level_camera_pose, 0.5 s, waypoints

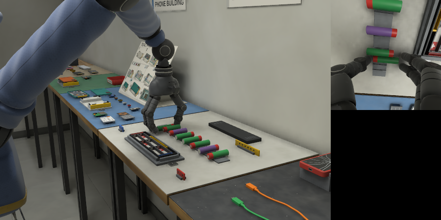R -14 378 1231, -1 100 0, -88 -1 -48, 72, tips 0 -48 176, 15 46 178, -15 46 178. Base. Camera 402, -1 25 97, 100 3 0
R497594558499600500412499452072t500500500i500500500m500500500 B500500500

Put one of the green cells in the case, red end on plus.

R497595558499600500412499452058t500508500i500492500m500492500
